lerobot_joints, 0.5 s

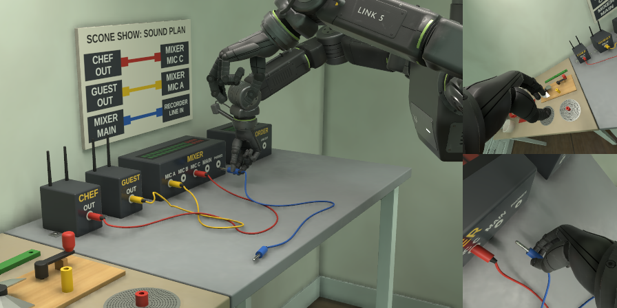R joints 102 58 -127 90 92 -67 152, 525 -355 51, 30 43 -85, -42 -74 -53, 10, tips 13 28 105, 20 50 105, 6 51 105, -9 36 47, -18 35 43. L joints 142 77 -117 115 87 -65 30, 498 320 356, 17 -3 -98, -97 17 -18, 25, tips 13 -20 104, 20 -58 105, 6 -58 105, -8 -34 55, -18 -32 50. Torso joints 754. Base. Camera 455 1382 533, 5 -97 -25, -100 -5 -1
{"right_j1.pos": 102.4, "right_j2.pos": 57.5, "right_j3.pos": -126.5, "right_j4.pos": 90.4, "right_j5.pos": 91.9, "right_j6.pos": -67.2, "right_j7.pos": 152.4, "right_grip.pos": 12, "right_thumb_x.pos": 12.6, "right_thumb_y.pos": 27.9, "right_thumb_z.pos": 104.5, "right_index_x.pos": 19.7, "right_index_y.pos": 50.2, "right_index_z.pos": 105.4, "right_middle_x.pos": 5.6, "right_middle_y.pos": 50.6, "right_middle_z.pos": 105.1, "right_ring_x.pos": -8.5, "right_ring_y.pos": 35.7, "right_ring_z.pos": 46.8, "right_little_x.pos": -18.1, "right_little_y.pos": 34.9, "right_little_z.pos": 42.6, "left_j1.pos": 141.8, "left_j2.pos": 77.0, "left_j3.pos": -117.2, "left_j4.pos": 114.9, "left_j5.pos": 87.4, "left_j6.pos": -64.9, "left_j7.pos": 30.3, "left_grip.pos": 31, "left_thumb_x.pos": 12.9, "left_thumb_y.pos": -20.1, "left_thumb_z.pos": 104.1, "left_index_x.pos": 20.3, "left_index_y.pos": -57.9, "left_index_z.pos": 105.2, "left_middle_x.pos": 5.5, "left_middle_y.pos": -57.7, "left_middle_z.pos": 104.9, "left_ring_x.pos": -8.2, "left_ring_y.pos": -33.8, "left_ring_z.pos": 55.2, "left_little_x.pos": -18.0, "left_little_y.pos": -32.4, "left_little_z.pos": 49.5, "t1.pos": 754.4, "forward.pos": 0.0, "left.pos": 0.0, "turn_left.pos": 0.0}

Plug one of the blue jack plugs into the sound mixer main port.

{"right_j1.pos": 98.3, "right_j2.pos": 53.8, "right_j3.pos": -124.6, "right_j4.pos": 78.8, "right_j5.pos": 95.5, "right_j6.pos": -66.3, "right_j7.pos": 144.9, "right_grip.pos": 0, "right_thumb_x.pos": 14.4, "right_thumb_y.pos": 42.4, "right_thumb_z.pos": 99.6, "right_index_x.pos": 18.9, "right_index_y.pos": 41.4, "right_index_z.pos": 102.5, "right_middle_x.pos": 4.5, "right_middle_y.pos": 43.2, "right_middle_z.pos": 102.1, "right_ring_x.pos": -8.6, "right_ring_y.pos": 36.0, "right_ring_z.pos": 46.6, "right_little_x.pos": -17.8, "right_little_y.pos": 34.9, "right_little_z.pos": 42.6, "left_j1.pos": 141.8, "left_j2.pos": 77.0, "left_j3.pos": -117.2, "left_j4.pos": 114.9, "left_j5.pos": 87.4, "left_j6.pos": -64.9, "left_j7.pos": 30.3, "left_grip.pos": 32, "left_thumb_x.pos": 13.0, "left_thumb_y.pos": -19.9, "left_thumb_z.pos": 104.3, "left_index_x.pos": 20.3, "left_index_y.pos": -57.7, "left_index_z.pos": 105.2, "left_middle_x.pos": 5.6, "left_middle_y.pos": -57.6, "left_middle_z.pos": 104.9, "left_ring_x.pos": -8.3, "left_ring_y.pos": -33.8, "left_ring_z.pos": 54.4, "left_little_x.pos": -17.5, "left_little_y.pos": -32.5, "left_little_z.pos": 49.2, "t1.pos": 754.4, "forward.pos": 0.0, "left.pos": 0.0, "turn_left.pos": 0.0}
